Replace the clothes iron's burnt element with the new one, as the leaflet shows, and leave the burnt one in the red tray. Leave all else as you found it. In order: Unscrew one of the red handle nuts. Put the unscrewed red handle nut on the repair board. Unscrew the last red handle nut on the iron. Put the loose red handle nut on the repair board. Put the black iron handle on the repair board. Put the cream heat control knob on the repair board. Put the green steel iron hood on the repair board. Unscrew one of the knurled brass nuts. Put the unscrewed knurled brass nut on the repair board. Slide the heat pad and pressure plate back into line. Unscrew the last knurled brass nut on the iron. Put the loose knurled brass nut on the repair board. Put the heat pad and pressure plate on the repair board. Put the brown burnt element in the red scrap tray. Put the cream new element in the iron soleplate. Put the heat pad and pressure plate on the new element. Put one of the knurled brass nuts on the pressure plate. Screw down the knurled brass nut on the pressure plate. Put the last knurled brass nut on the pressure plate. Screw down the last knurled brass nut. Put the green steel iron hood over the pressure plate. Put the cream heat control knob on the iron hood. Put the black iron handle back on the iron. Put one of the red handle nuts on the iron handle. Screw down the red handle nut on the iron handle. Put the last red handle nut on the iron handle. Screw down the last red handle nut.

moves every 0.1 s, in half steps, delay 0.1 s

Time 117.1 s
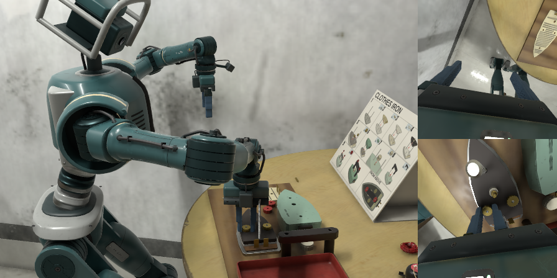C520 R519663520501600499600499492022e498584452 L493619637500600500511500401110e442584687

R501500502500412500500
R501500502500392500500
R500500500502388499500e500492504
R500500500502388499500
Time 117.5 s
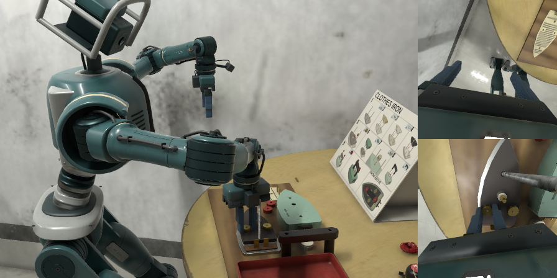C520 R519663520501600499590500544022e498584452 L493619637500600500511500401110e442584687

R500500500500388500500
R501500502500388500500
R501500502500398500510e502494499
R500500500500436500506
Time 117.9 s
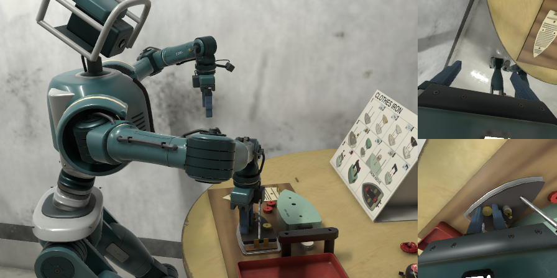C520 R519663520501600499526501597022e498584452 L493619637500600500511500401110e443585687

hold
hold
R500498500500508500500
R500498500500546500500
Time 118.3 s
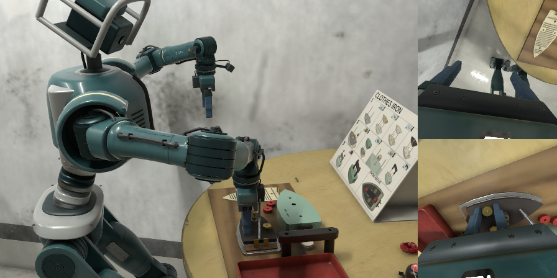C520 R519663520501600499498501600028e498583452 L493619637500600500511500401110e442583688

R500500500500588500500e498498496
R500500500500608500500
R501500502500610500500
R500500500500610500500
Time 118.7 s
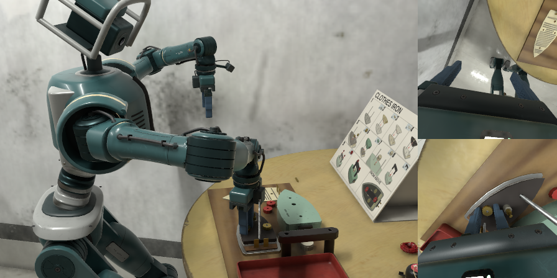C520 R519663520501600499551500586028e498583452 L493619637500600500511500401110e442584687

R499500498500610500500e499500498
R500500500500610500500
R500500500500602500472
R500502500500564500500
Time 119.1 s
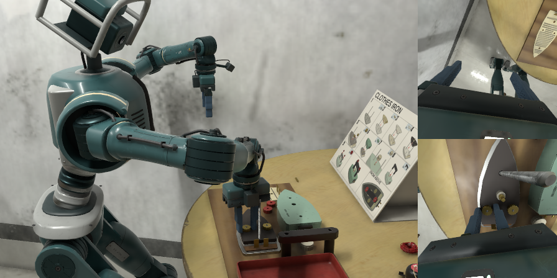C520 R519663520501600500598499520028e498584452 L493619637500600500511500401110e442583688

R500500500500522500500
hold
R501500502500492500500
R501500502500454500500
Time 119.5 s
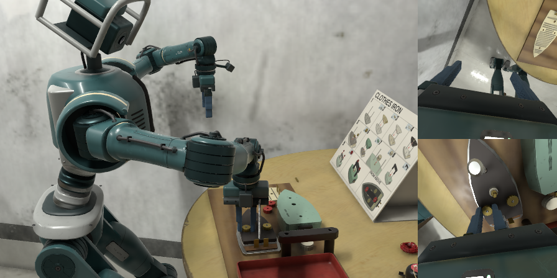C520 R519663520501600500600499492022e497585451 L493619637500600500511500401110e442583688

R501500502500412500500e502492504
R501500502500392500500
R500500500500390500500
R500500500500390500500e502492504
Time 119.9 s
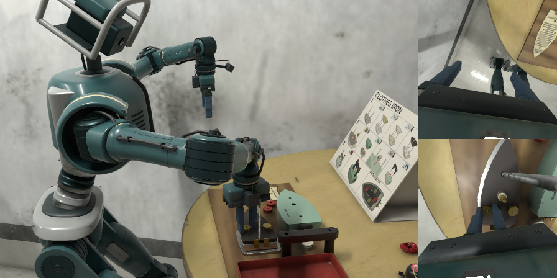C520 R519663520501600499589499545022e498584452 L493619637500600500511500401110e442584687

R500500500500388500500
R500500500500388500500
R500500500500398500500
R500500500500436500500e500492500
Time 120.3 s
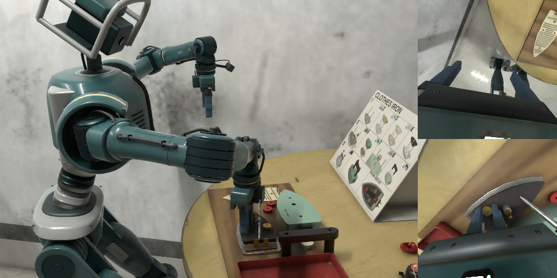C520 R519663520501600499526500597022e498583452 L493619637500600500511500401110e442584687

hold
hold
hold
R500500500500500500510
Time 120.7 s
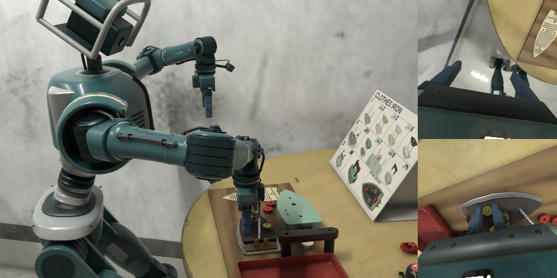C520 R519663520501600499498501600022e498582452 L493619637500600500511500401110e442584687

R500500500500500500506
hold
hold
R500500500500524500500
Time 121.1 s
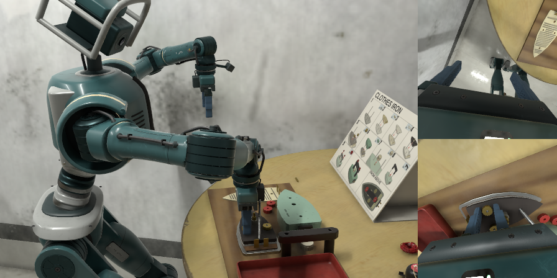C520 R519663520501600499498501600028e498582452 L493619637500600500511500401110e442584687

R500500500500570500500
R500500500500600500500
R500500500500608500500e500502500
R500500500500610500500
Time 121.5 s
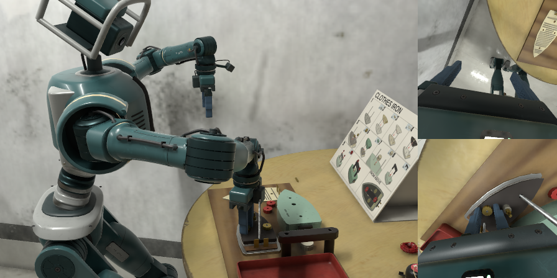C520 R519663520501600499550500586028e498584452 L493619637500600500511500401110e442584687

R500500500500612500500
R500502500500610500500e500502500
R500500500500610500500
R500500500500586500472
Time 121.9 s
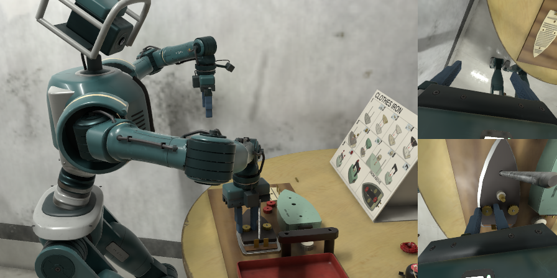C520 R519663520501600500598499521028e498584452 L493619637500600500511500401110e442584687

R500500500500542500500
hold
hold
R501500502500474500500
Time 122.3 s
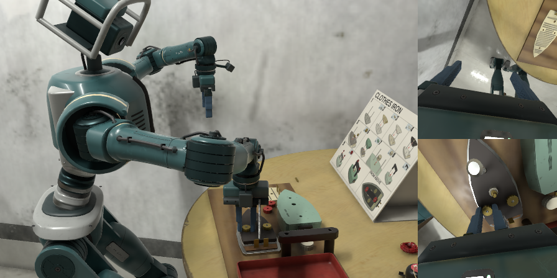C520 R519663520501600499600499491022e497585452 L493619637500600500511500401110e442584687

R501500502500430500500
R501500502500400500500e503490505
R500500500500390500500
R500500500500388500500
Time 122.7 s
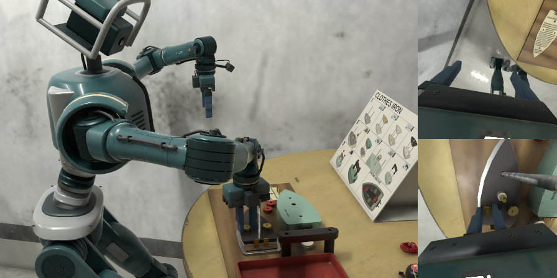C520 R519663520501600499590499544022e498584452 L493619637500600500511500401110e442584687

R500500500500388500500
R500500500500390500500e501492502
R500500500500390500500
R500500500500414500510
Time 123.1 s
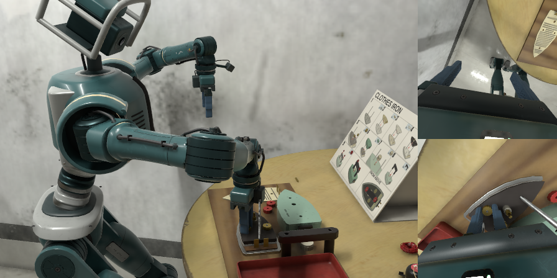C520 R519663520501600499527500596022e498583452 L493619637500600500511500401110e442584687

R500500500500458500506
hold
hold
R500500500500526500500
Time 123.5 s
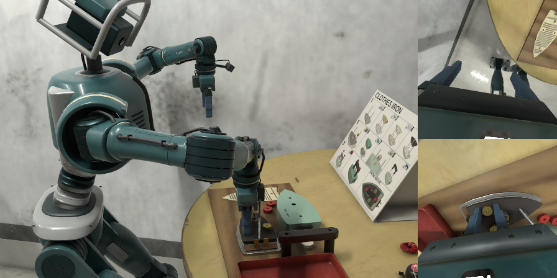C520 R519663520501600500498501600028e498583452 L493619637500600500511500401110e442584687

R500500500500570500500e500500500
R500500500500600500500
R500500500500608500500
R500500500500610500500e500502500
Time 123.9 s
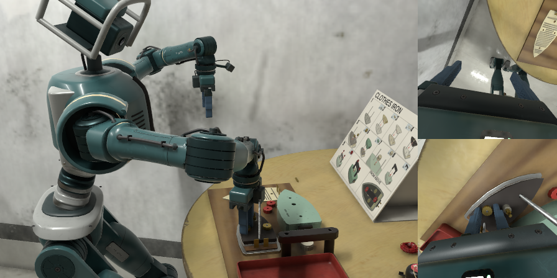C520 R519663520501600500550500586028e498583452 L493619637500600500511500401110e442584687

R500500500500612500500
R500500500500610500500
R500500500500610500500e500502500
R500500500501586502472
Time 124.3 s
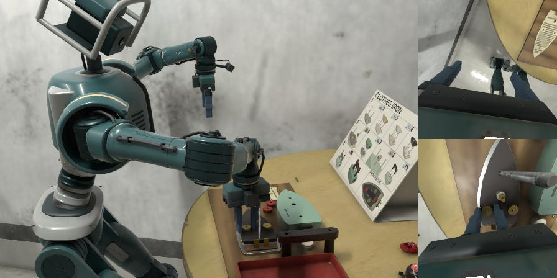C520 R519663520501600500598499520028e497585452 L493619637500600500511500401110e442584687

R500500500501542502500
R500500500
hold
R500500500500474500500
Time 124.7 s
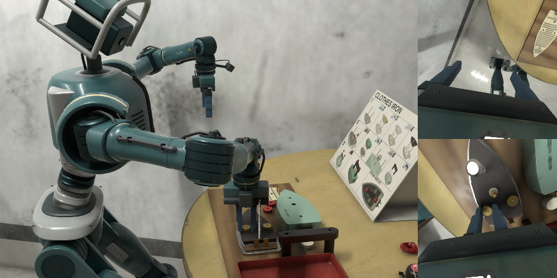C520 R519663520501600500600499491022e497585452 L493619637500600500511500401110e442584687

R500500500500430500500
R500500500500400500500e502492504
R500500500500390500500
R500500500500390500500
